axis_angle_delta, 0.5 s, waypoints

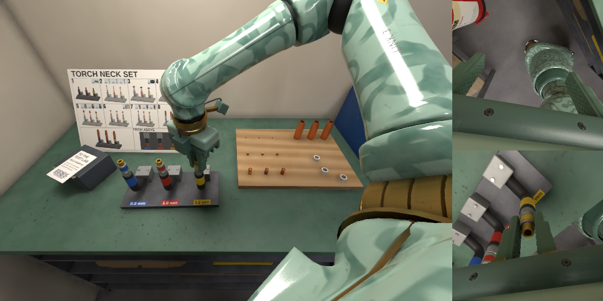R 445 -200 158, 0 -1 -100, -97 -26 0, 19. L 383 290 298, 0 0 -100, 0 -100 0, 110. Base. Head -40 44. Camera 157 -53 511, 55 -46 -69, -64 -77 0

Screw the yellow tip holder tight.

right position: 0.0 0.0 0.0; rotation: -0.71 0.59 -0.39 0.3; gripper: 3.0
left position: 0.0 0.0 -0.1
base: 0.0 0.0 0.0
head: 0.2 0.1
